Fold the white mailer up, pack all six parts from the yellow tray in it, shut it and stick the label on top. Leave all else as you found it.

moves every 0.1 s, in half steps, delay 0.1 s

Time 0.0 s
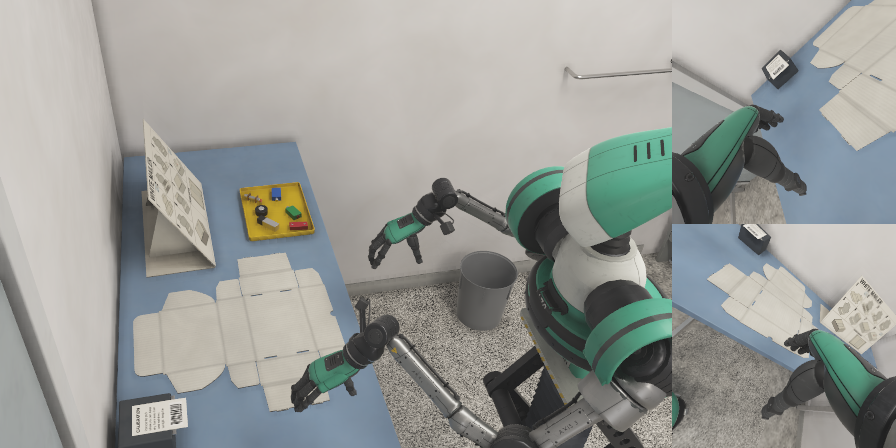C538 R553790573501600500401501485096t515488623i521606624m504606625r487607622l472604602e650780585 L508794473500600500599500515096t515512623i521394624m504394625r487393622l472396602e595775425

hold
B500498500
B499494501
B498488501
B498482502
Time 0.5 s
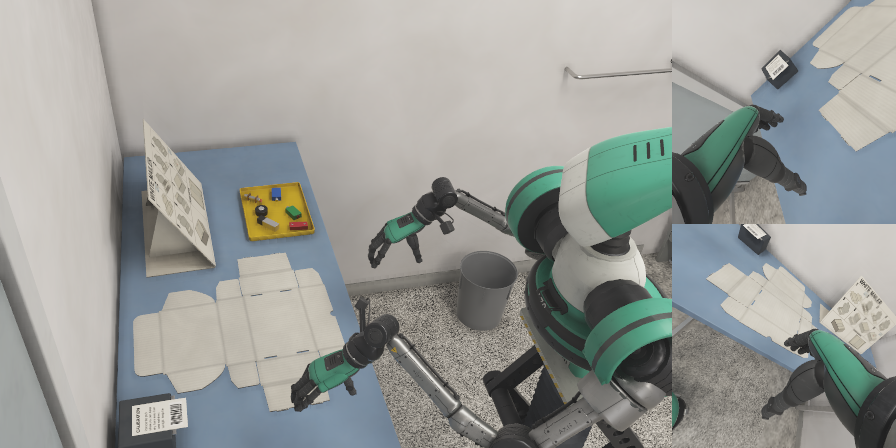C538 R553790574501600500401501485096t515488623i521606624m504606625r487607622l472604602e650780586 L508794474500600500599500516096t515512623i521394624m504394625r487393622l472396602e595775426

B498476503
B497471503
B496466504
B495461504
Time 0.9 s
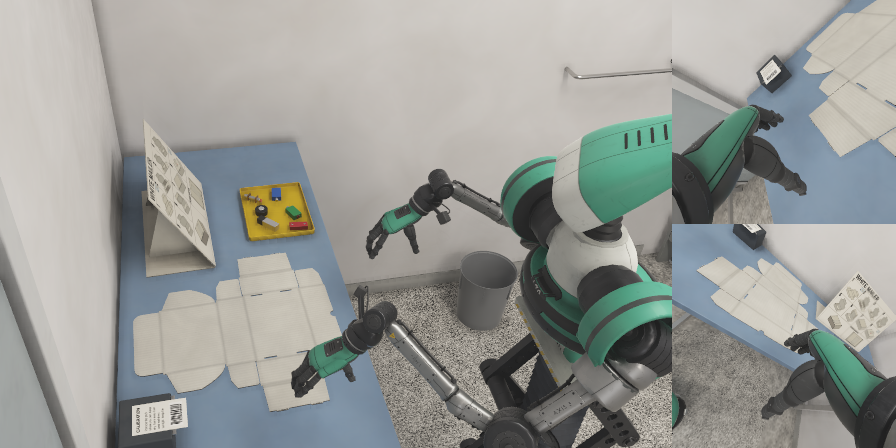C538 R552790584501600500401501484096t515488623i521606624m504606625r487607622l472604602e649780596 L507794484500600500599500516096t515512623i521394624m504394625r487393622l472396602e595775435

B494457505
B494453505
B494450506
B494447506
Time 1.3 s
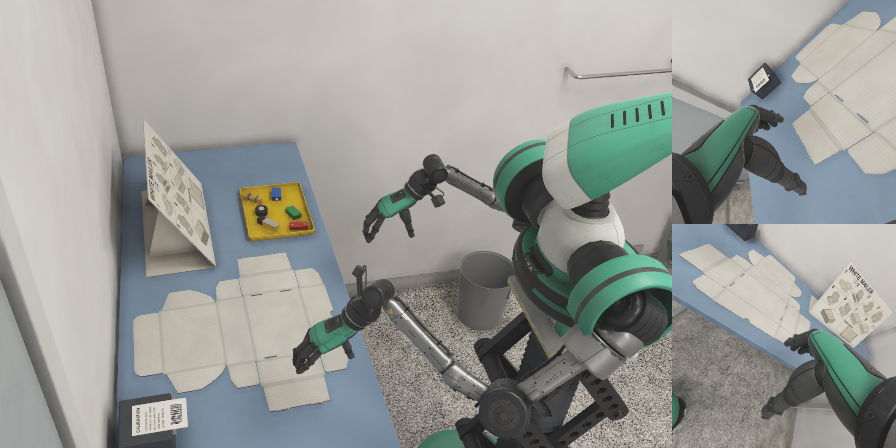C538 R550790601501600500402501483096t515488623i521606624m504606625r487607622l472604602e647780613 L507794500500600500598500518096t515512623i521394624m504394625r487393622l472396602e595775452

B494446506
B494446506
B494446506
B494446506
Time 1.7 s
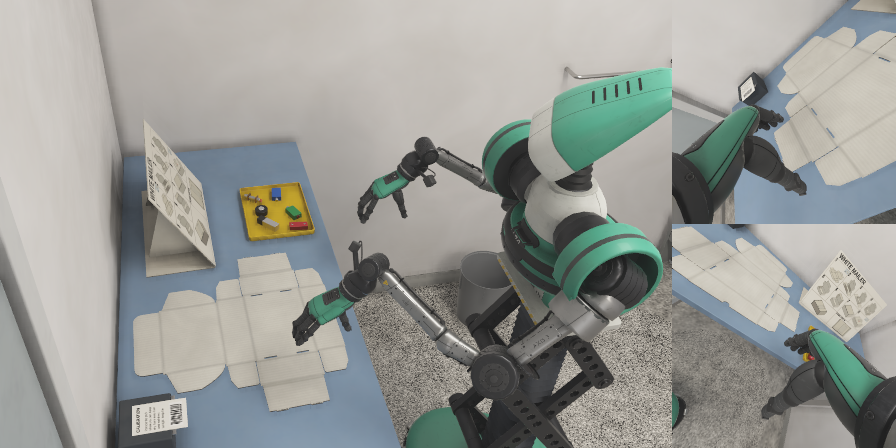C538 R547790623501600500402501481096t515488623i521606624m504606625r487607622l472604602e644780636 L506794521500600500598500519096t515512623i521394624m504394625r487393622l472396602e595775473

B494447506
B494449505
B494452505
B495456505
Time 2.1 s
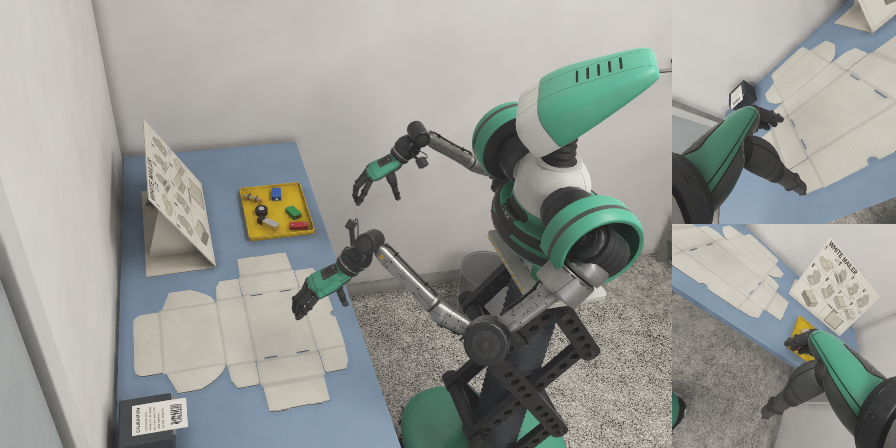C538 R544790643501600499402501479096t515488623i521606624m504606625r487607622l472604602e641780658 L505794540500600500598500521096t515512623i521394624m504394625r487393622l472396602e594775495

B495460505
B496464504
L500500497 B496469503
B497475503
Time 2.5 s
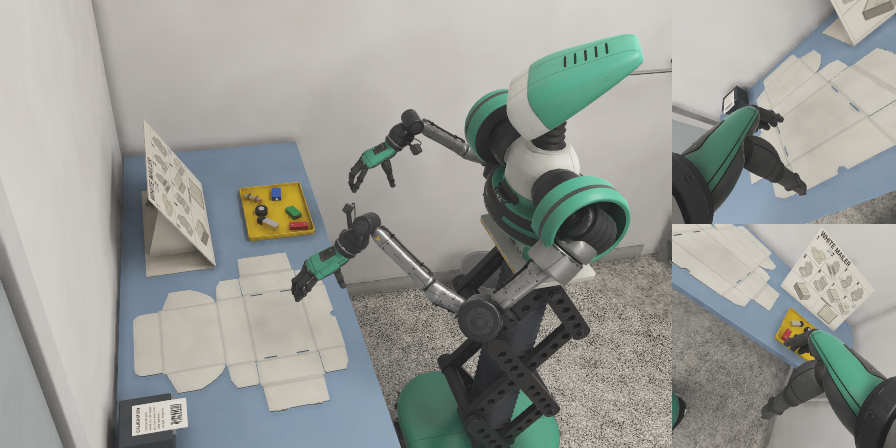C538 R542790658501600499402501478096t515488623i521606624m504606625r487607622l472604602e638780675 L504794555500600500597500522096t515512623i521394624m504394625r487393622l472396602e594775511

B497480502
B498486501
B499493501
hold
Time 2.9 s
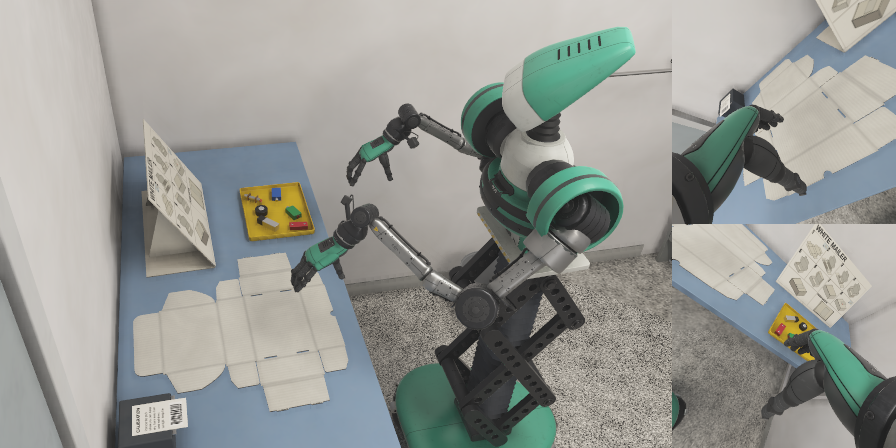C538 R541790665501600499403501478096t515488623i521606624m504606625r487607622l472604602e636780684 L503794562500600500597500523096t515512623i521394624m504394625r487393622l472396602e593775520

hold
hold
hold
hold
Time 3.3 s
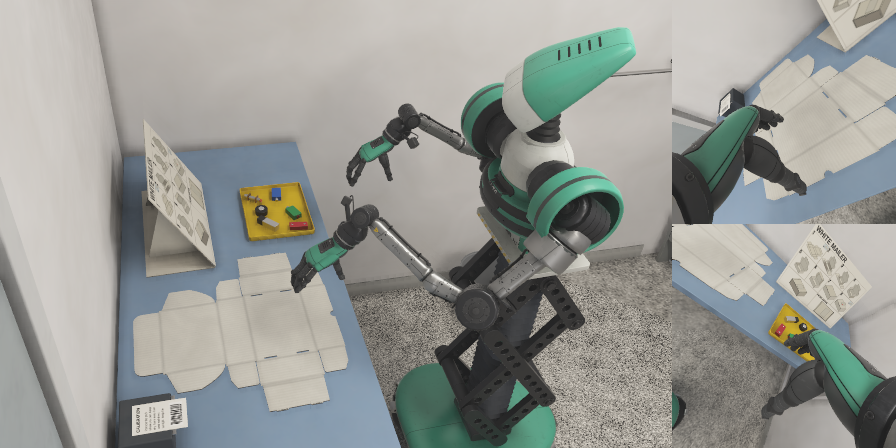C538 R540790664501600500403501477096t515488623i521606624m504606625r487607622l472604602e636780684 L503794561500600500597500523096t515512623i521394624m504394625r487393622l472396602e593775520

hold
Rt518509502i501507497m500503500r500501500
Rt548539497i502520490m500516497r499508497l499502499
Rt559569479i504529482m500529491r498521491l496506496
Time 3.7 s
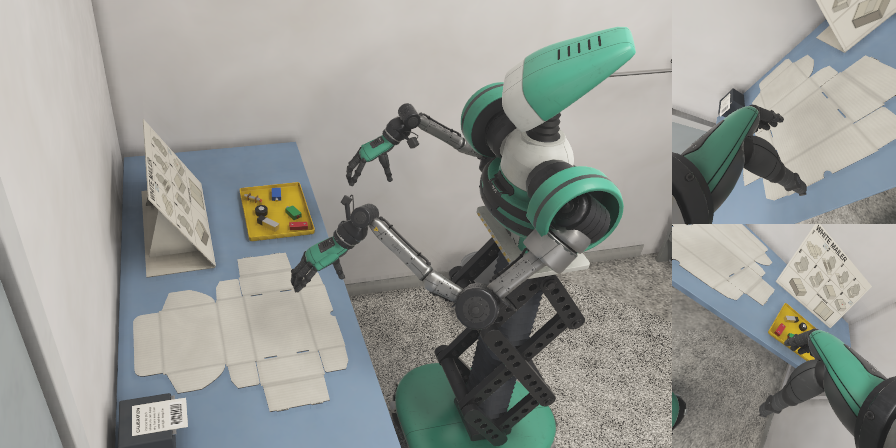C538 R540790665501600500403501477096t525492625i522608623m504608625r487607622l472604602e636780684 L503794561500600500597500523096t515512623i521394624m504394625r487393622l472396602e593775520

Rt537588459i505531476m500538482r497526486l492512490
Rt499579455m501530481r496527482l491514487
Rt482550469r497517486l492513486
Rt482524486m500506494r498510490l495509490
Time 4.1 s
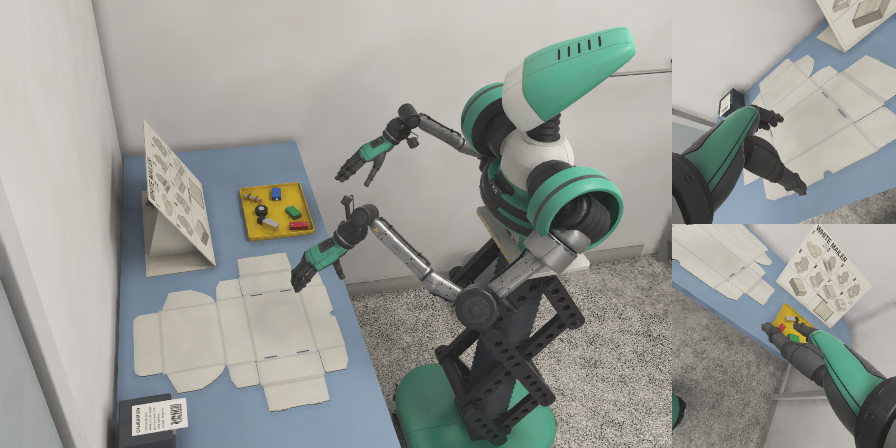C538 R540790665501600500403501477041t572589583i526640601m504650607r484639604l464616594e636780684 L503794561500600500597500523096t515512623i521394624m504394625r487393622l472396602e593775520

Rt490509495i500503496m500502497
Rt494504499
Rm500500499 Lt517491502i501493497m500497500
Rm500499500 Lt548461497i502480490m500484497r499493498l499498499
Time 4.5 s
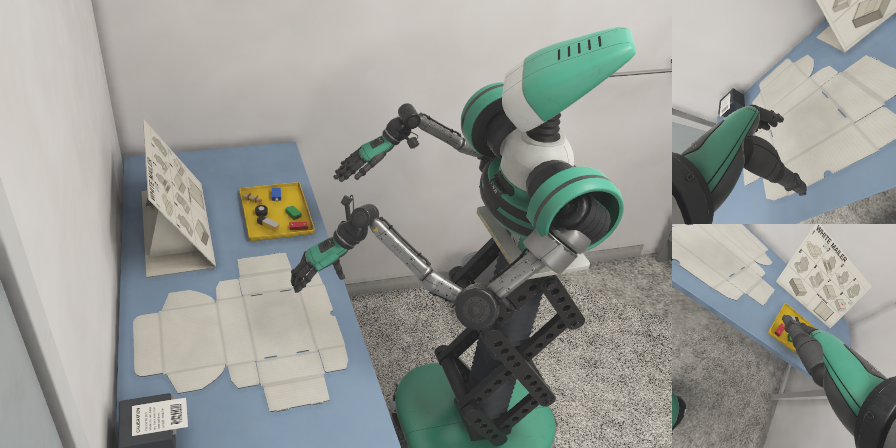C538 R540790665501600500403501477027t557604574i526641600m504651606r483642601l461621588e636780684 L503794561500600500597500523096t515512623i521394624m504394625r487393622l472396602e593775520

Rm500503496 Lt559431479i504471482m500471491r498479491l496494496
Rr500499500 Lt538412459i505469476m500462482r497474486l492488490
Rr500503496 Lt499421455m500470481r496473481l491486487
Lt482450469r497483486l492487486
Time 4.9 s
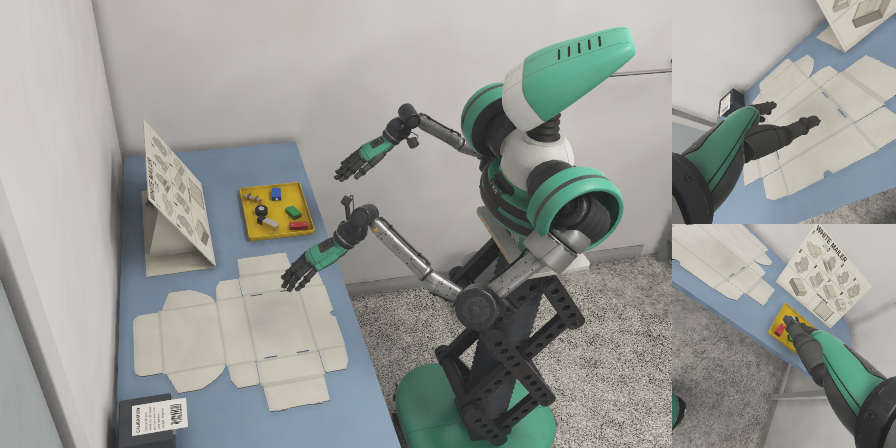C538 R540790665501600500403501477026t556604574i526641600m504650606r483640603l461621588e636780684 L503794561500600500597500523058t580433597i526363605m504357613r485370611l467388597e593775520

Lt482476485m501494494r498490491l495491490
Lt490491495i500497496m501498497r499495495
R494498494m500499500 L499498493t493496499
R465496470500500497500m500503496 L489490452501500493500m500500499r500499499e490476462
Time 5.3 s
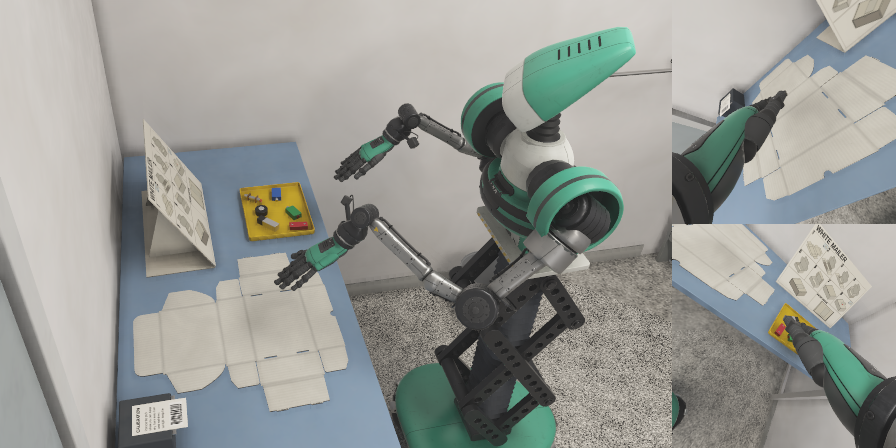C538 R540790665501600500403501477026t556604574i526641600m504650606r483642601l461621588e636780684 L503794561500600500597500523029t559397574i526359600m505348604r482355598l461379588e593775520

R432494444501500493500m500504495 L479480405503498486500t500500501m500501500e484462442
R414492428503498492500 L470476377504498482500m500497496
R411494425503498492500 L469478376506498480500t501500500
R411492425501500493500 L470474377504498482500
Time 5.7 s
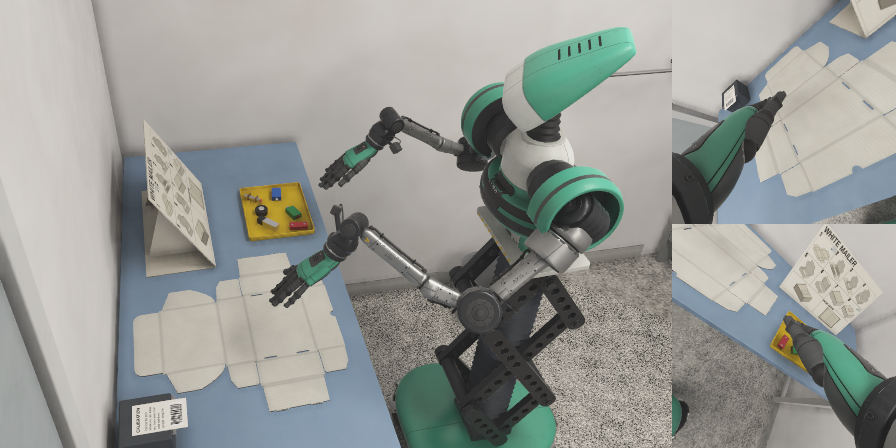C538 R527789653506600501403506477026t556604574i526641600m504650606r483642601l461621588e618780689 L499791543510600502597490523027t558397575i526359600m505351607r482355598l461379588e591769511

R412492427501500493500e373490475 L473472380503498483500
R415492427501500493500m500499500e381492455 L473474380504498484500t498499500
R414492425500498494500m500503496 L474476387504498484500m500501500
R412492424500498494500 L483484426m500497496
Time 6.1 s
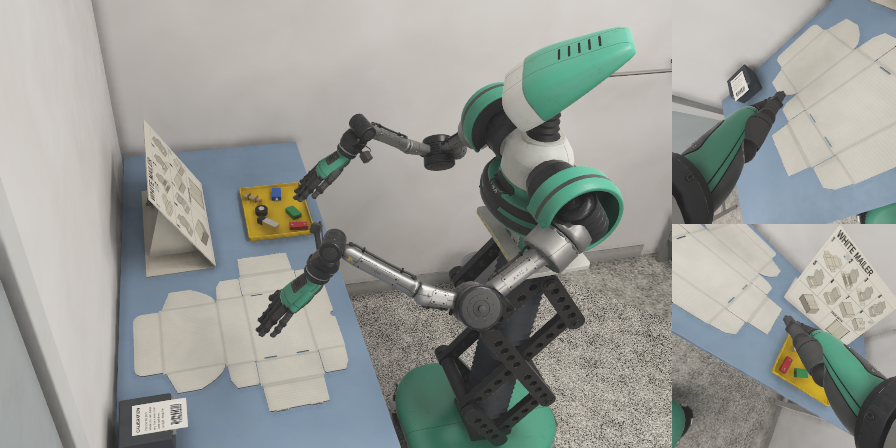C538 R510788638513599503404513477026t556604574i526641600m504648608r483642601l461621588e592777685 L494785518522597506594477524027t556396574i526359600m505350606r482355598l461379588e587759505

R409492424500498494500 Lt501500500
R411492425501500493500 L499500499
R412492424501500493500
R414492422500498494500 L501498501500500500500t499500500
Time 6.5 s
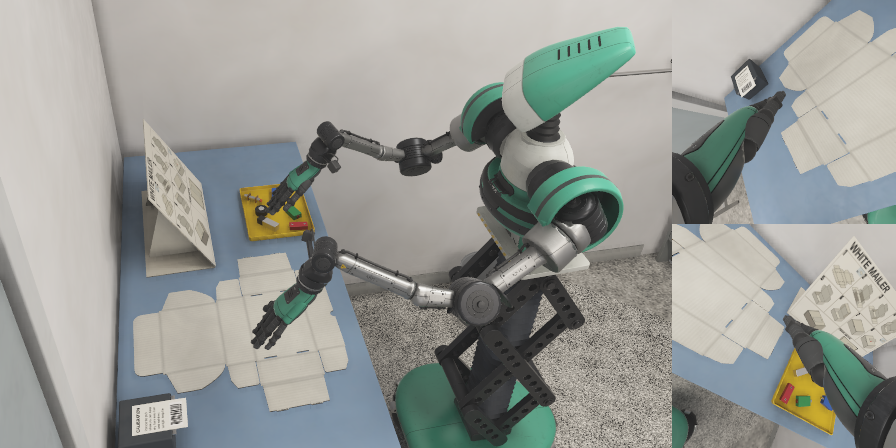C538 R491787623519598505405520477026t556604574i526641600m504650606r483642601l461621588e571772670 L493784511525597506594474524027t557397574i526359600m505350607r482355598l461379588e585755504

R412492421500498494500
R411492422500498494500
R416492428501498496500 L500500500l499498497
R448496453 Lt498499500
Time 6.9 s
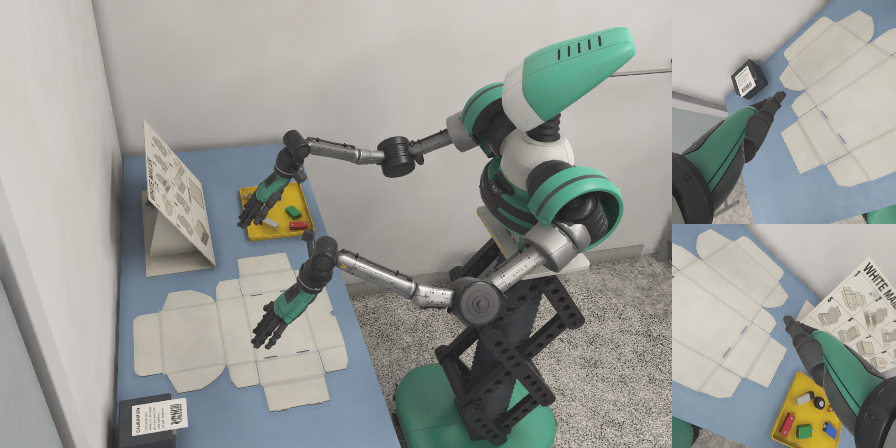C538 R474785607525597506406526476026t556604574i526641600m504650606r483642601l461621588e555761652 L493784511525597507594474524027t556397574i526359600m505350606r482355598l461379588e585755504

R482498479 Lt501500500
Lt501500500l500498497
R501498499499500501500 Lt501500500
R500500500
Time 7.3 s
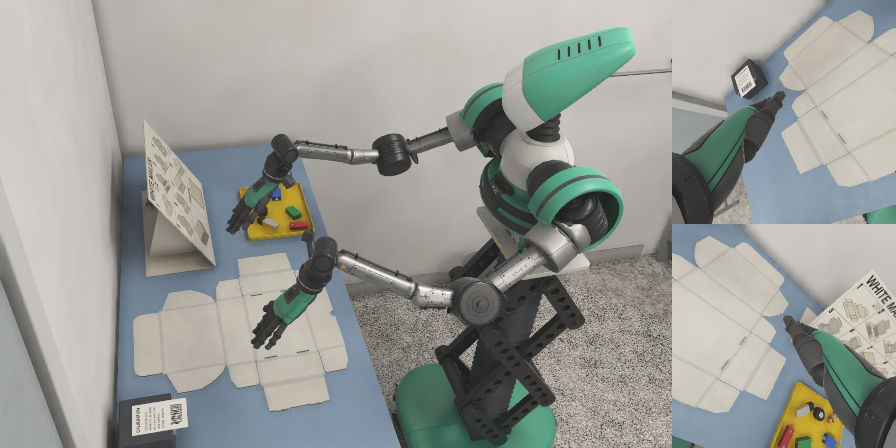C538 R469785603525597507407526476026t556604574i526641600m504650606r483642601l461621588e551754644 L493784511525597507594474524027t557396574i526359600m505350606r482355598l460379588e585755504

Lt499500500
hold
hold
R503502500 L500504500
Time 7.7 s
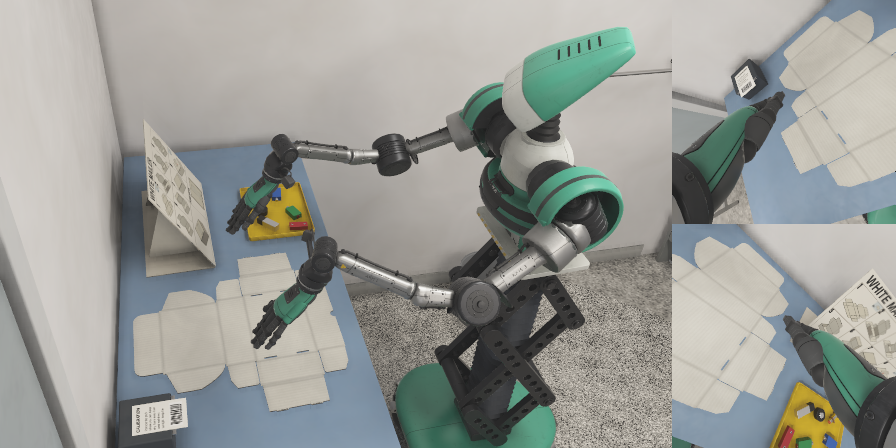C538 R469785603525597506407526476026t556604574i526641600m504650606r483642601l461621588e551754644 L493784511525597507594474524027t556396574i526359600m505350606r482355598l461379588e585755504

R501514501e500520494 L500514500e497518503
R500530500e499538493 L500530500e496538507
R500548497e497552494 L500546500500500497500e496556507
R499552499e499556496 L499554499e497560506
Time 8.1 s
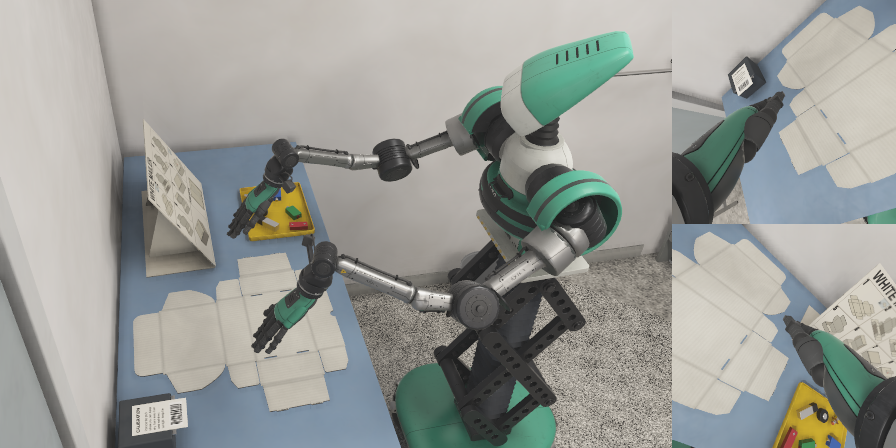C538 R469790603525597506407526476026t556604574i526641600m504650606r483642601l461621588e552758643 L493789511525597507594474524027t556396574i526359600m505350606r482355598l461379588e585758505

R499550501e497556497 L500550500e497558503
R500546500e497554497 L500546500e497556500
R500542500500500500500e494552497 L501540501e496554499
R503542500e494552497 L501542501e496556499
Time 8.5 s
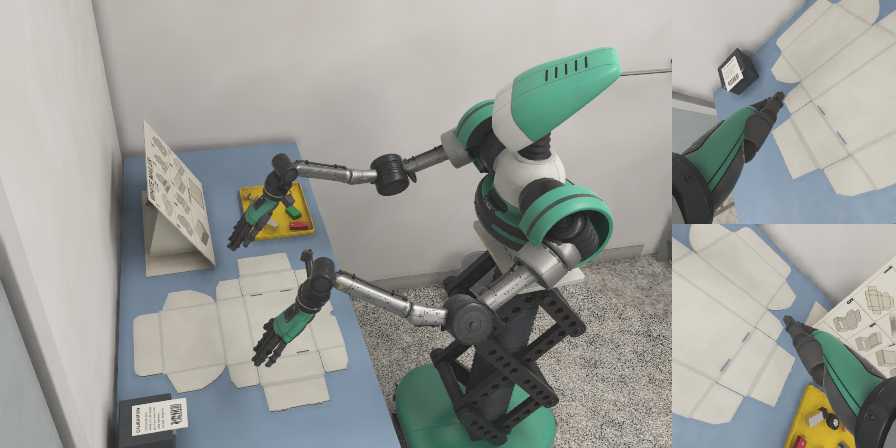C538 R469801603525597506407526476026t556604574i526641600m504650606r483642601l461621588e551770643 L493800511526596507593473524027t556396574i526359600m505350606r482355598l461379588e584770506

R500538500e494552500 L500540500e494554500
R500540500e494552500 L500542500e494554500
R499538501e493552499 L500538500e494554500
R501538501e493554499 L500536500e493554499
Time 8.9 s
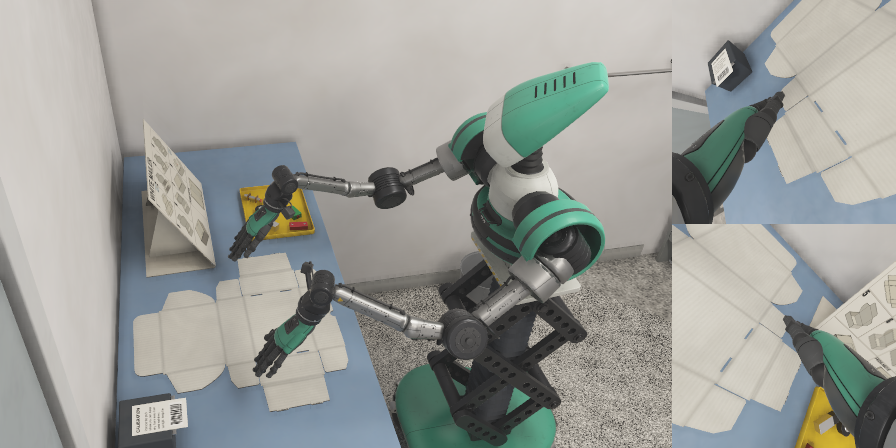C538 R469810603525597506407526476026t556604574i526641600m504650606r483642601l461621588e550781643 L493809511526596507593473524027t556396574i526359600m505350606r482355598l461379588e583782506

R503538500e493556499 L500538500e493556499
R500532500e492554497 L500532500e492556500
R500518500e489544497 L500518500e490546501
Re494522497 L501502501499500501500e494524503
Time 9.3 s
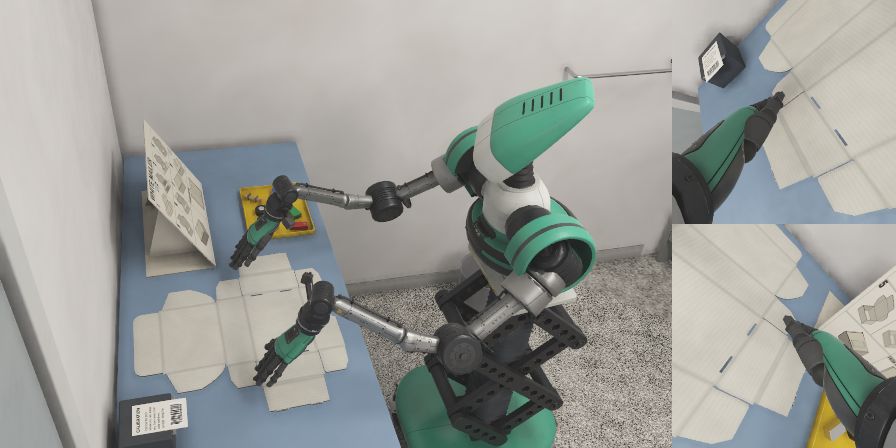C538 R469817603525597506407526476026t556604574i526641600m504650606r483642601l461621588e549793643 L493816511526596507593473524027t556396574i526359600m505350606r482355598l461379588e582793505

hold
hold
R503502500 L503504500
hold
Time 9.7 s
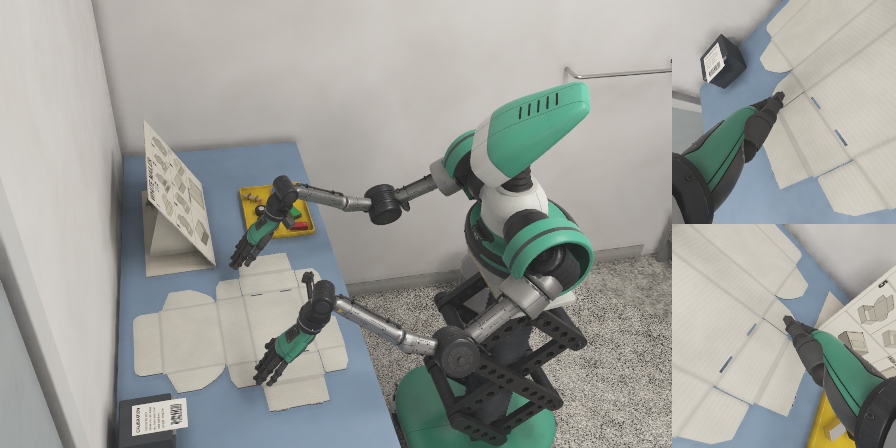C538 R469816603525597506407526476026t556604574i526641600m504650606r483642601l461621588e548796642 L493815511525597506594474525027t556396574i526359600m505350606r482355598l461379588e581796506

R500508500 L500510500
R506534503 L503534500501500499500
R511556506 L506556500
R513556501 L507556504
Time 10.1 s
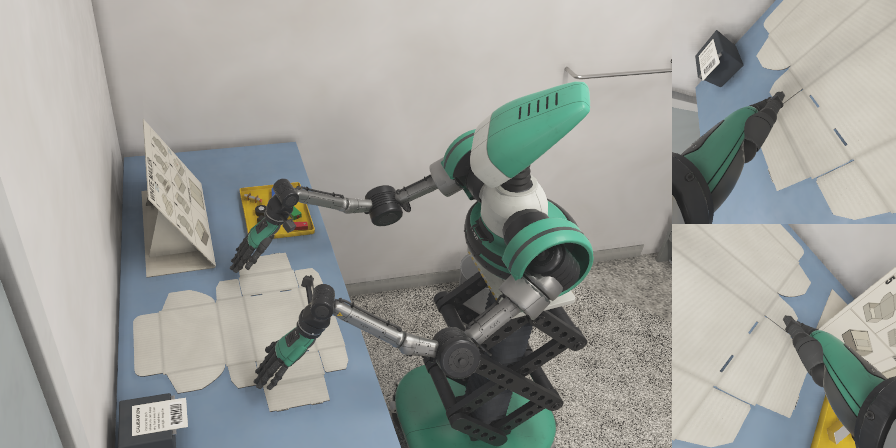C538 R470821603526596506407526476026t556604574i526641600m504650606r483642601l461621588e549797643 L493820511526596507593474524027t556396574i526359600m505350606r482355598l461379587e581797506

R516538499 L511538508501502501500
R540520500 L534518517l499498497
R566508507500502500500m500503496 L561512524m501498497
R582506511m501498502 L576506522m501499498
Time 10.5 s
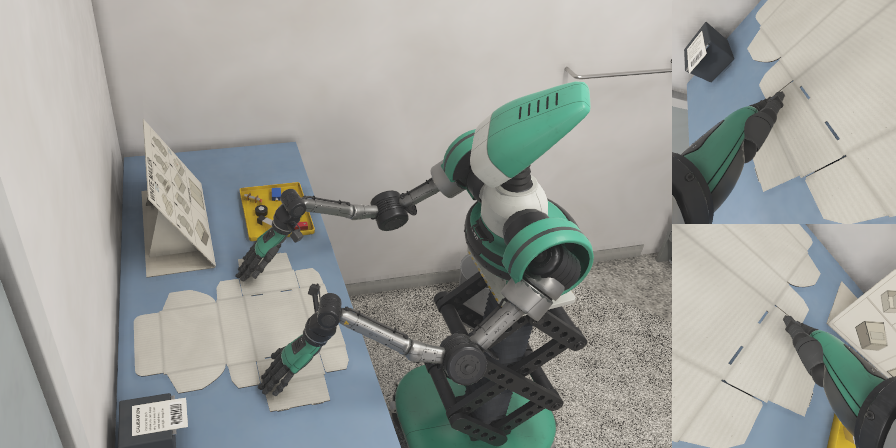C538 R476827603524597506406525476028t556604574i526641600m504653603r483642601l461621588e554803645 L498826514524597507594475524029t556396574i526359600m503346602r482355598l460379587e586803506

R586504515m501501498 L581504521501502496500m502500499
R588504517m502501497 L583504518m502503503
R589504518501502496500m502502496 L585504520m502500499
R588502520m503501496l500502497 L583504518m503501499
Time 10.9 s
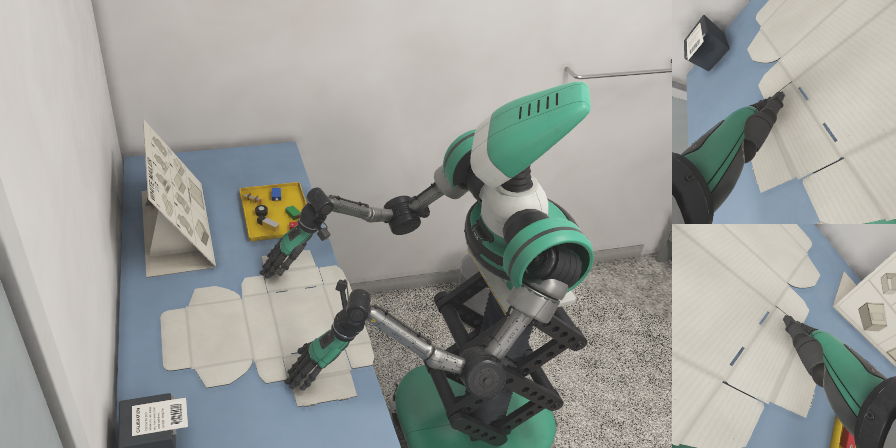C538 R493828607523597506406524477028t556604574i526641600m503653603r483642601l461621588e564812652 L514826518523597506594476523029t556396574i526359600m503346602r482355598l460379588e598811503

R583502518m503501497 L581504518500504494500m503500498
R575502515m502498499r500499500 L574502517m502503501
R564502513m502501497r499503496l499502497 L559502514501502496500m502502500
R538502507m502502496r499504495 L535502507i501498497m502500498
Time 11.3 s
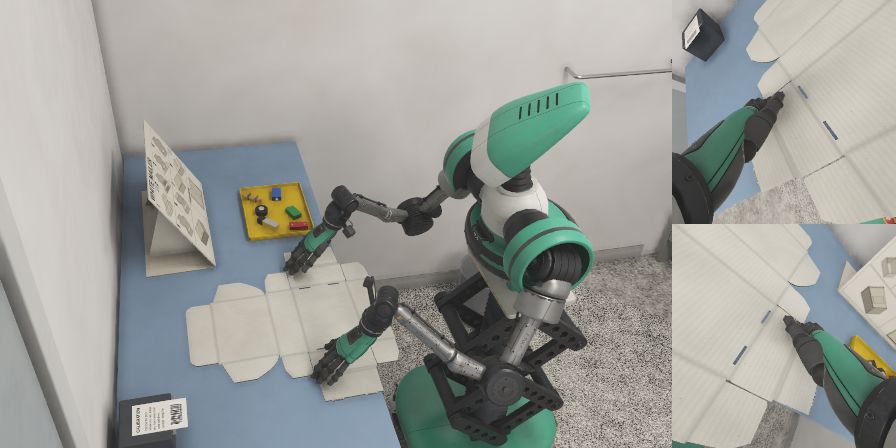C538 R509828611524597505406524478029t556604574i526641600m505654599r483641602l461621588e575818658 L529827522524597506594476522029t556396574i526359600m505346599r482355598l460379588e609816501

R514502503m501499502r499505494 Li501498496m501502502
Rm500498504r500504494 Li501497496
Rm499498505r500503495 Li500497495m500502504
R503496497500500500500i501503496m498498505r500500499 L497496494501502499500i500497495m500502504
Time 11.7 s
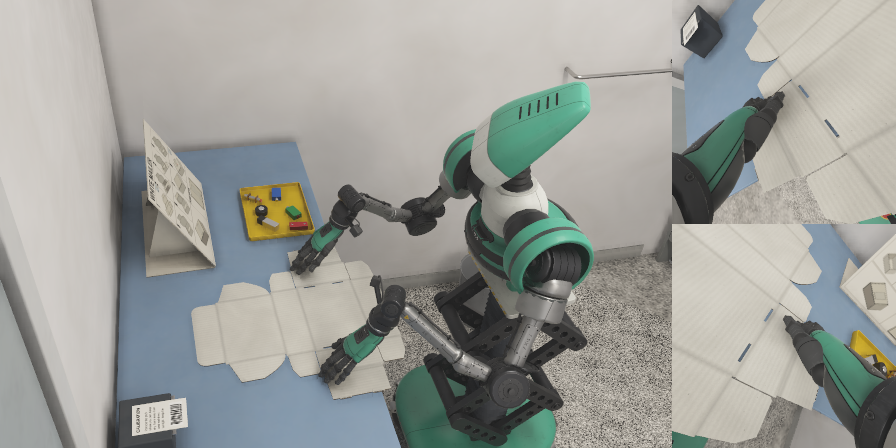C538 R512828611524597506406525478029t556604574i526641600m506655598r482644599l460621588e578819660 L532827522524597506594475522029t556396574i527358599m505346599r482355598l460379588e613817501

R511480486497498506500m498497504r500499500 L482478470501510504500i500497495
R523474469493494516500m499497504r500499500 L463468441501518513500i500498496m500502504
R538496445489488528500m500499501r500503496 L446488412501532527500i500499498m499500501
R552526428485484538500 L439518397501544538500m499499500
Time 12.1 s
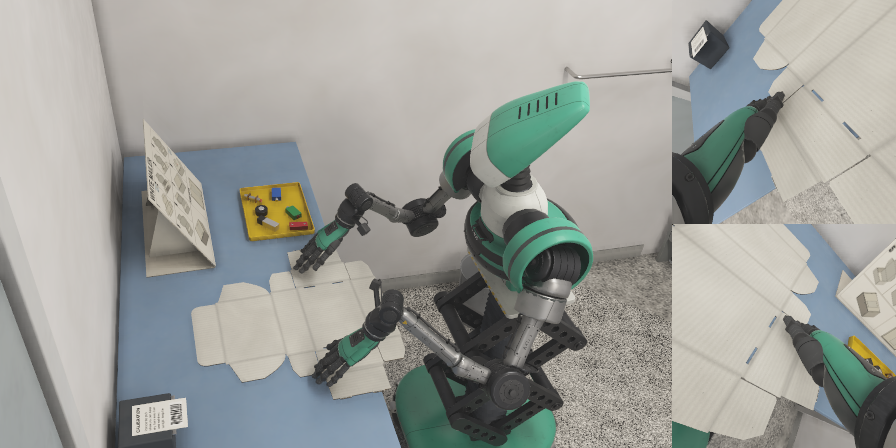C538 R515824607516599503405516475028t556604574i527641600m504653603r483640603l460621588e579820660 L527822514519598505597481513029t556396574i527358599m505348603r482355598l460379587e611815498

R559540418483482542500m500500499 L435534390502548541500i500500499m499499499
R556542415482482544500 L432536395503548542500i500499499
R552542414482482544500 L435538424507550544500i500499499
R551540412482482544500 L440542452510550544500
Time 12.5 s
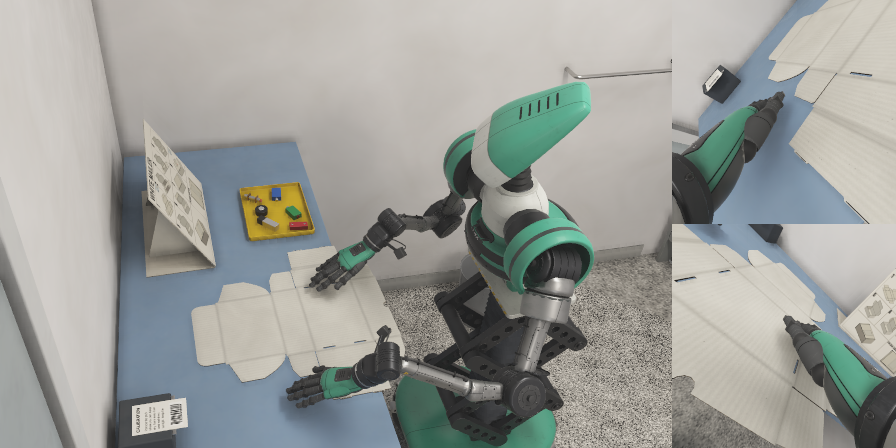C538 R525832590487599491409484463028t556604574i527641600m504653602r483642602l460621588e598824664 L512829493492600505597508478028t556396574i526359601m504347602r482355598l460379587e617812491

R552536411480482545500 L448544479514548542500i500498497
R549536414482482544500 L456540496514544537500i500499498
R541538425483484540500 L473526504509528523500
R527540442483488534500 L489510503503510508500i501497497
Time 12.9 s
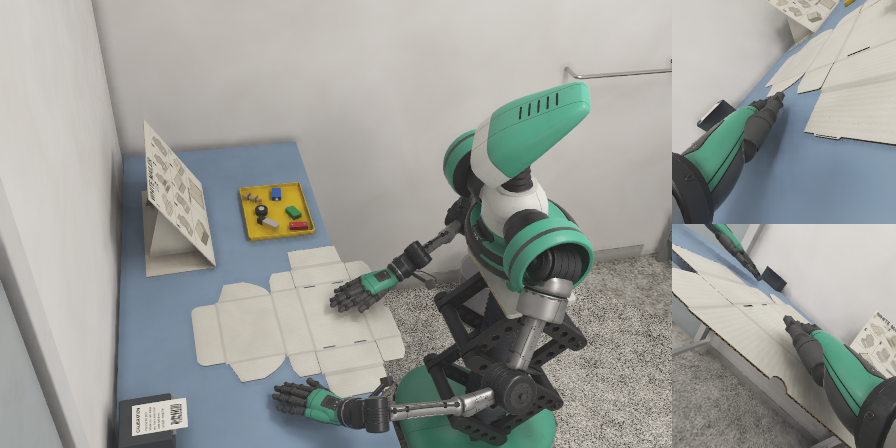C538 R535840570457586474426449456028t556604574i527641600m504653602r483642602l460621588e618825665 L501837489470593520578537449028t556396574i526360601m504347602r482355598l460378587e610811493

R511544466485492527500
R500546486487496521500e551498472
R493536496490500518500e544498467 Li500499499
R490522496489502517500e547496456 Li500499499
